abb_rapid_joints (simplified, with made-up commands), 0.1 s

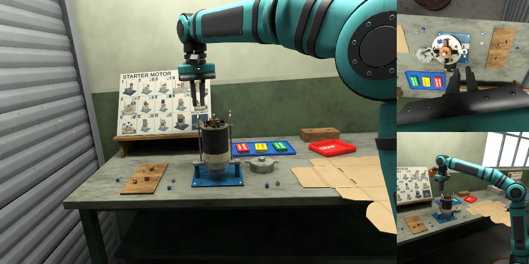R joints -5 12 72 0 95 16, 774 66 264, 0 1 -100, 19 98 1, 14. Camera 61 352 385, 90 -35 -28, -38 -92 -8
MoveAbsJ [-5.2,12.4,71.8,0.4,95.5,16.2], v10, fine, tool0;
g_MoveTo 14.5;

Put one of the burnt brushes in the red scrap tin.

MoveAbsJ [-2.5,10.8,73.7,0.4,95.3,26.0], v300, fine, tool0;
